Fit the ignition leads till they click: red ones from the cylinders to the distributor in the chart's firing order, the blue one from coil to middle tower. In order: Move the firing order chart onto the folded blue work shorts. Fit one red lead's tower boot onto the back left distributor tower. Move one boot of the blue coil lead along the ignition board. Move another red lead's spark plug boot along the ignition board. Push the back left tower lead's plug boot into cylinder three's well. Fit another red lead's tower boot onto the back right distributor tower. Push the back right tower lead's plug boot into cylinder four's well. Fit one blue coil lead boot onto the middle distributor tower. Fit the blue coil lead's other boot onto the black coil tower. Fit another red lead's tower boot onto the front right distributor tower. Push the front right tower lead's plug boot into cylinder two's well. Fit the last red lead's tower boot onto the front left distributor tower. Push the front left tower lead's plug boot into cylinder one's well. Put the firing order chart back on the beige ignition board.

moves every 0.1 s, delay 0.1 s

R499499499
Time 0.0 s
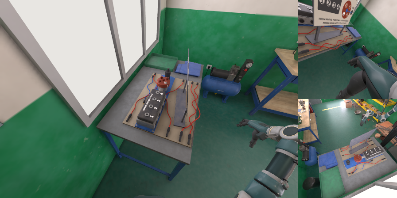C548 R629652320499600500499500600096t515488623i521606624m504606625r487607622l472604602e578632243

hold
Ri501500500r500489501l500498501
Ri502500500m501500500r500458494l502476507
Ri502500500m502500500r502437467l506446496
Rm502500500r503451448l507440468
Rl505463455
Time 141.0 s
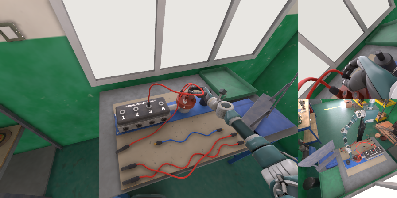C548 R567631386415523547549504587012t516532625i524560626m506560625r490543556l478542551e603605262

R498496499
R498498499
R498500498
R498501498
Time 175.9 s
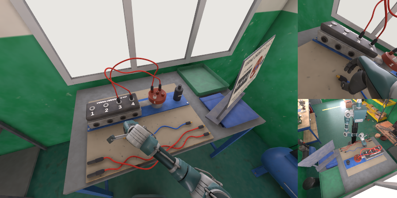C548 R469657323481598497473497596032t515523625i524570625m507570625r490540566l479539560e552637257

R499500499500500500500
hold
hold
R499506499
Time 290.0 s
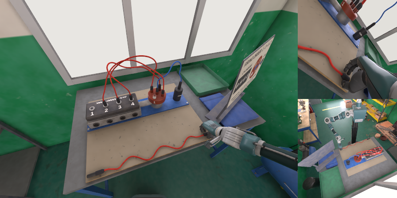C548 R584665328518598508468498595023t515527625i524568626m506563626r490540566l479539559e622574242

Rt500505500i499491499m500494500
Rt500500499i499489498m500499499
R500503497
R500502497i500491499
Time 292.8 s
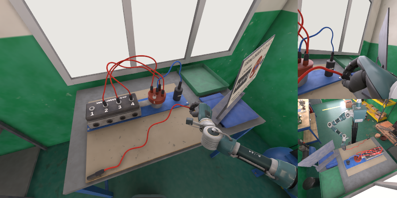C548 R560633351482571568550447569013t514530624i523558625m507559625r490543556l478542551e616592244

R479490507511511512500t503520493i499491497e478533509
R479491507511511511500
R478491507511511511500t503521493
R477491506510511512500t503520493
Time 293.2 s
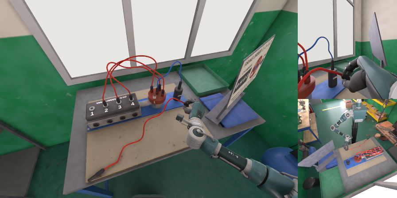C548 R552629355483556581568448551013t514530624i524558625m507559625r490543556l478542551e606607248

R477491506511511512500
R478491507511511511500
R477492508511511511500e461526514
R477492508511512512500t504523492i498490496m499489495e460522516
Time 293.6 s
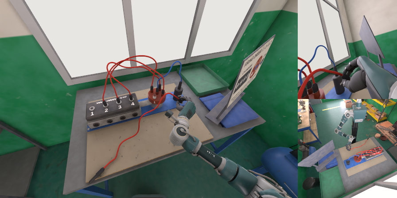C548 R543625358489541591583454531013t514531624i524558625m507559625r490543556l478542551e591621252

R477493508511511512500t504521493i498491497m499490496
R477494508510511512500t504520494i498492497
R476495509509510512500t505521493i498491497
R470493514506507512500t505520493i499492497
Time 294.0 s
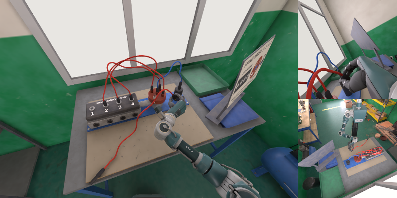C548 R534622363498525597594466510013t514531624i524558625m507559626r490543556l478542551e574630258

R465492518503503512500
R461493521501500513500t504521493i498491497m499489495e460500524
R461495522500500513500t504520494m499490495e461497524
R462497522500500513500t504521493m498489495e461495521
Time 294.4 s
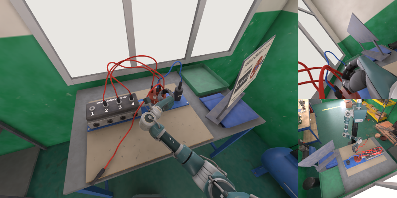C548 R520619371498520598599484505013t514531624i524559626m507559626r490543556l478542551e556632267

R465499520500500513500t504524492i498489496m498488494e463494517
R474505514500499509500t504520494i499491497m499490496
R484511508500499505500
R492516503t504522492i498489496m500489495
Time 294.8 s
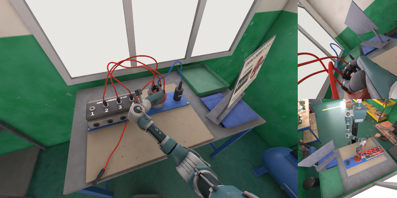C548 R507621379495520598600499505013t515531624i524559626m506559626r490543556l478542551e540630274

R496515501500500501500t504521493i498490497m499490495
R498510499t503520493i498491496
R499503499
hold
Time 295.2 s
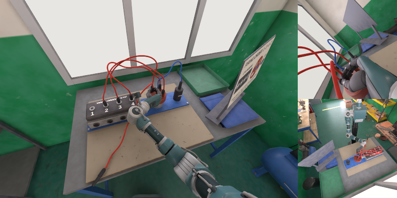C548 R506625379495519598600500505013t515531624i524559625m506559625r490543556l478542551e539631274

R500499499499500500500m500491496
hold
Ri499491497
hold
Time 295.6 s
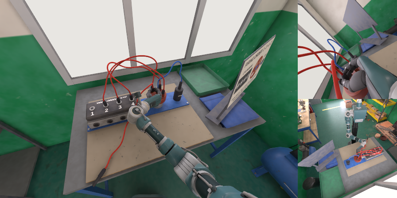C548 R506625379495520598600500505013t515531624i524559625m506559626r490543556l478542551e539631274

hold
hold
hold
hold
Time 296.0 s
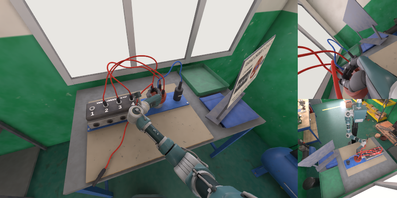C548 R506625379495520598600500505013t515531624i525559625m506559626r490543556l478542551e539630274

R502500495498500500500
R505501492496500500500
R507501491496500500500
R506500492497500501500
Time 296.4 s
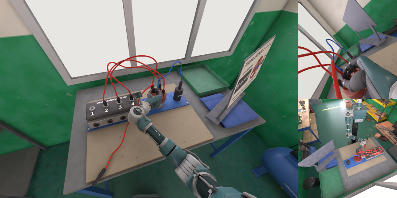C548 R508626377495524597600501505013t515531624i525559625m506559626r490543556l478542551e540631272

R503501495498500500500
R500503498499500500500
R499505500t503521493i498490497m499490495
R499506500t502520493i498491497
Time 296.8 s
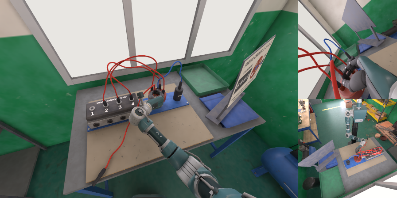C548 R509627376495526596600501505013t515531624i525559625m506559626r490543556l478542551e541632271

R499504500497500500500m500490495
R499502500494500501500
R499501501494500501500
R499501500495500500500e500497505
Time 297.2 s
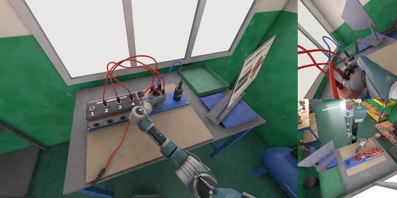C548 R509629377495531595600502505013t515531624i524559625m507559626r490543556l478542551e541632271

R499500500497500500500
Rt503522492i497490496m499488494
Rt503521493i498490497m499489495
Rt503523491i498489496m498488494
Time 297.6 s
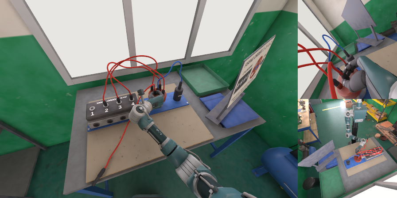C548 R509629377495534594600503505013t515531624i524559625m507559625r490543556l478542551e541631272

R499501499t504529488i497486495m498485493
R498503499t504528489i497487495m499486493
R497507500t504530487i497485494m499484492
R497510500
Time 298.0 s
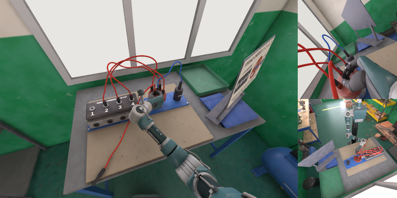C548 R509629377495534594600502505012t515532624i524559626m507559625r490543556l478542551e540631272

R497511500
R497512499
R497514500
R497511500
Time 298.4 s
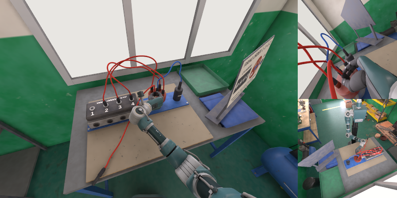C548 R509632378495533594600502505012t516532624i525559626m505559625r490543556l478542551e540632272

hold
hold
R497509500
hold
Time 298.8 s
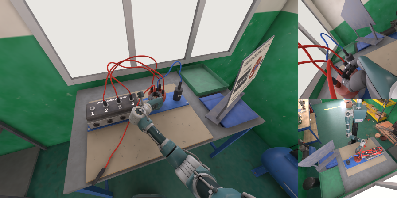C548 R509632378495533594600502505012t517532624i525560626m505559625r490543556l478542551e540632272

R497508500
R497504500
R498500499
R498498499
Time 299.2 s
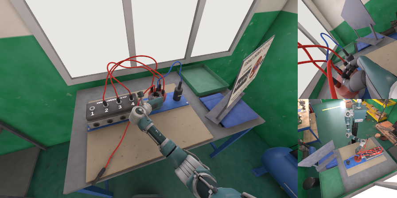C548 R509632377495534594600502505012t516532624i525559626m505559625r490543556l478542551e540632272

R498497499
R498499499
R498501499
hold
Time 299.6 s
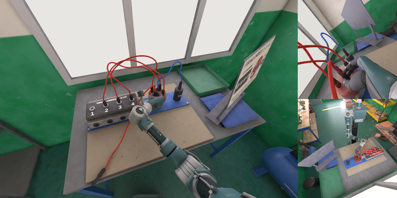C548 R509632377495534594600502505012t515532624i524559626m505559625r490543556l478542551e540632271

hold
Rt502518494i498490497m500491496
R498500498t500503499i500498499m500498499
Rt500499500i500501500m500501500
R498499497t500499500i500501500m500501500
R498496493t500499500i500502500m500501500
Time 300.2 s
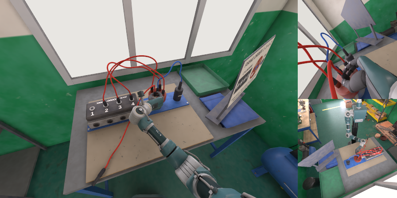C548 R509632377495534594600502505016t516530624i525561626m505561626r490543556l478542551e540632271

R499493489t500498500i500502500m500502500
R500489486t500493500i500507499m500507499r500498502l500499502
R501486484i499508499m500508499r500499504e506502496
R501481480i499506500m501506500r500498507l501498505e507502495
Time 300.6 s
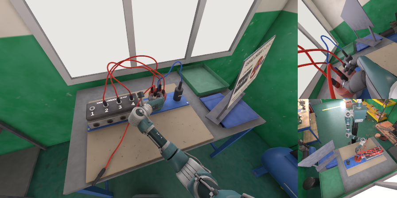C548 R509628372494534594600503505028t515525624i525568625m505568625r490542558l478541552e542633269

R501477475i499502500l501497504e506503493
R503475470r500500504l501499505e506505490
R505476465r500500502l500500504e508506487
R508480457r500500502l500500502e511507481
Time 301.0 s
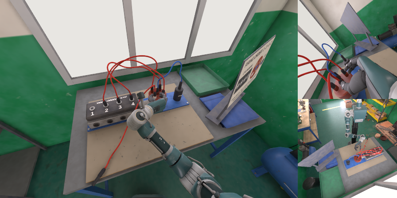C548 R511618360494535594600503505032t515523624i524570625m506570625r490541564l479539558e545635264

R508483453l500500501e513507477
R503489456500497498500r500500501e514506478
R494494465500493495500r500499501e514504483
R489498476499489493500e518502488
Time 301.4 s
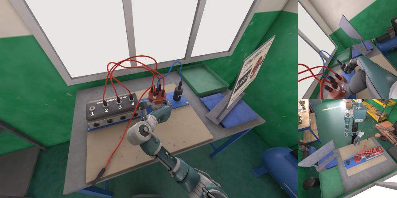C548 R513613344492535593600501509032t515523624i524570625m506570625r490541565l478539559e549637257

R487500484498485491500
R485501488498484490500
R483502490499483490500
R481503491499483490500
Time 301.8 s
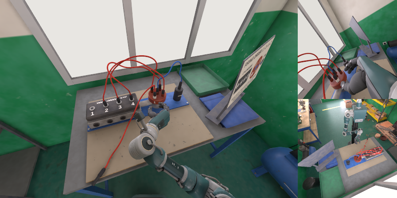C548 R507613337477539589595489529032t515523624i524570625m506570625r490540566l478539559e556637253

R480503491498483490500
R479503492498483490500e516494506
R479503492498484490500e516493508
R479503492498484490500
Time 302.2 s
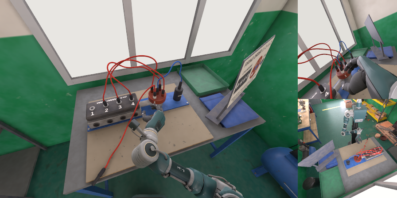C548 R498615334463546581582477552032t515523624i524570625m506570625r490540566l478539559e563635254

R479502491498483491500
R480503491498483491500
R480503491498483490500
R481504491498483490500e514491512
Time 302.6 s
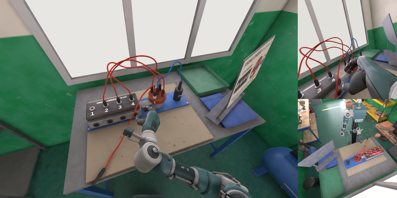C548 R489617330451554569564469570032t515523624i524570625m506570625r490540566l478539559e569633257

R481504490498483490500e513490514
R482504490498483490500e512490513
R481504489498483491500e510490513
R481504488498483491500e509489513
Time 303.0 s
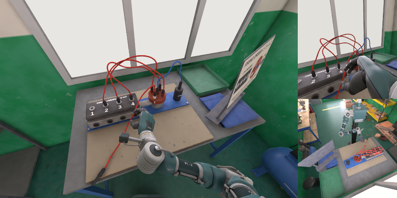C548 R481619326445564554540463584032t515523624i524570625m506570625r490540566l478539559e573629262

R480506487498483490500e506490514
R478508483499484490500e502492514
R475510479498484490500
R474510477498483490500
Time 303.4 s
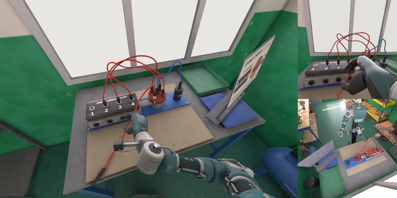C548 R473622319443573539514462591032t515523624i524570625m506570626r490540566l478539559e575625267

R475511475498483490500
R477513474498483491500
R478514472498483491500
R478513472498483490500e491494515
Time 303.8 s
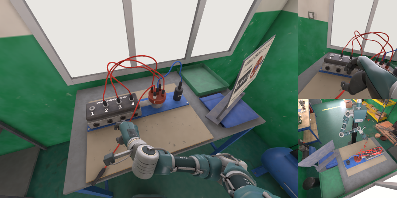C548 R463628308446581523486465592032t515523624i524570625m506570625r490540566l478539559e572624272

R478513471498483490500e488494517
R478514472498484490500e486495516
R478514471498484490500
R478514471498483490500
